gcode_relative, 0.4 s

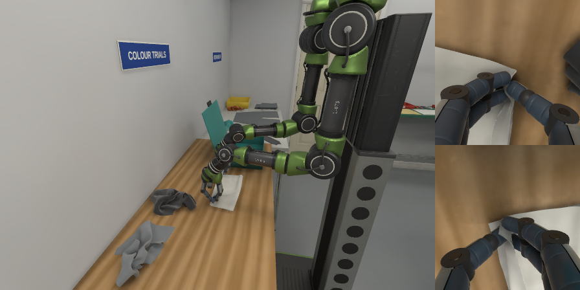R 480 -117 893, 0 0 -100, -100 6 0, 0, tips 0 -5 146, 12 2 147, -12 5 148. L 478 136 892, -1 0 -100, 100 4 -1, 0, tips 0 7 145, 12 -5 146, -12 -7 146. Base. Camera 276 944 1494, 20 -90 -38, -98 -21 0

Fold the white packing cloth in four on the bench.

T1 G91 G1 X2.0 Y-0.2 Z-2.8
T2 G91 G1 X1.8 Y0.2 Z-2.8
